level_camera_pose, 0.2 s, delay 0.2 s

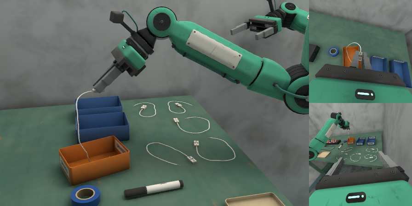R 323 220 1206, -83 25 -50, -51 2 86, 110. L -132 266 774, -71 67 -19, -26 0 97, 12. Camera 470, 0 37 93, 100 0 0
R581555552417525450449502586110 L467566443429567481474500597012

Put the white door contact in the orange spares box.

L467581447435574484477501597000
